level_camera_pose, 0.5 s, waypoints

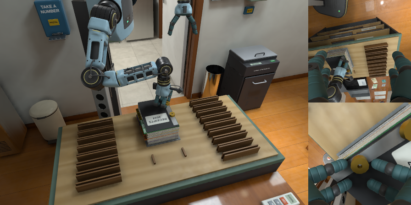R 37 666 761, 1 100 -1, -36 0 -93, 34, tips 19 -25 109, 19 25 109, -19 20 107, -19 -20 108. L 140 396 1025, 1 97 -23, 100 0 7, 112, tips 19 66 131, 19 -66 131, -19 -66 131, -19 66 131. Base. Camera 768, -1 65 76, 100 2 0
R509666440501600499464500407034t500500500i500500500m500500500r500500500 L535599506501597477600500507112t500500500i500500500m500500500r500500500 B500500500

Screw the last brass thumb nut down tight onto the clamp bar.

R511666435501600500582500442030t500501500i500498500m500504501r500497502
